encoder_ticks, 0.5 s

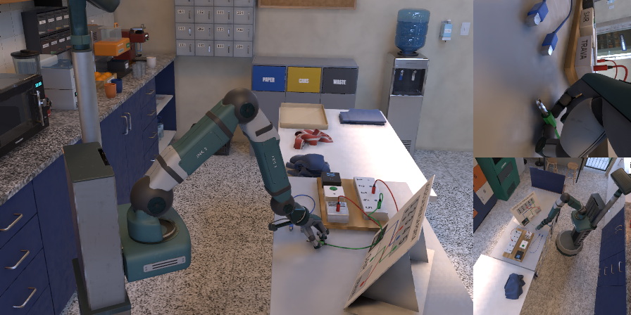R joints 1 42 120 -31 -49, 615 -25 0, 34 -46 -82, 81 59 0, 5, tips 17 31 107, 18 59 108, 7 43 74. Torso joints 656. Base. Camera -195 -1120 855, 38 84 -38, 91 -40 1
2059,2528,3411,1695,1488,5,17,31,107,18,59,108,7,43,74,656,0,0,2048

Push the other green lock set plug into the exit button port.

2060,2528,3408,1703,1498,3,17,33,106,18,57,107,7,43,72,655,0,0,2048
